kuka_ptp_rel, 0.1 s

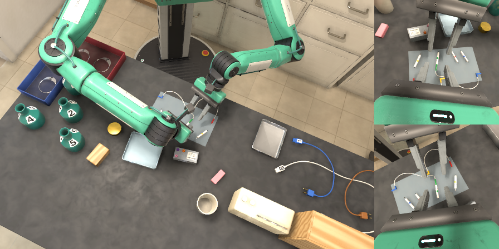R joints 82 31 -90 78 -61 81 -87, 616 -95 63, -36 45 -82, 78 63 0, 40. L joints 51 21 -58 111 -136 76 20, 580 -49 63, 41 -50 -77, -77 -63 0, 40. Torso joints 557. Camera 959 -210 962, -35 13 -93, 18 98 7

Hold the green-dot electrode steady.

R: PTP_REL {A1 -0.50, A2 0.05, A3 -0.12, A4 0.11, A5 -0.29, A6 -0.43, A7 -0.18}
L: PTP_REL {A1 -0.34, A2 -0.35, A3 -0.38, A4 -0.68, A5 -0.56, A6 -0.61, A7 -0.16}
